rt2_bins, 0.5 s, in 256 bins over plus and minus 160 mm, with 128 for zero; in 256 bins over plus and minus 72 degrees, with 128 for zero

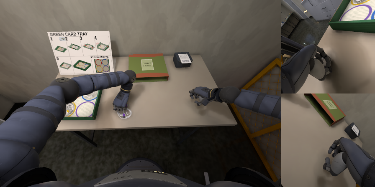R 493 -320 868, 0 0 -100, 93 37 0, 6, tips 17 32 106, 18 62 108, 7 43 74, -10 40 66, -21 39 59. L 481 128 810, 0 0 -100, 85 -53 0, 0, tips 18 -40 107, 19 -53 108, 7 -44 65, -10 -42 58, -22 -41 52. Base. Head 0 54. Camera 123 -1 1460, 58 0 -81, 0 -100 0

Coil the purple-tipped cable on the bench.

0 128 128 128 128 128 128 239 128 128 128 128 128 128 128 128 128 128 128 128 128 128 128 103 135 129 128 128 109 255 128 128 128 128 128 128 128 128 128 128 128 128 128 128 128 128 128 128 128 128
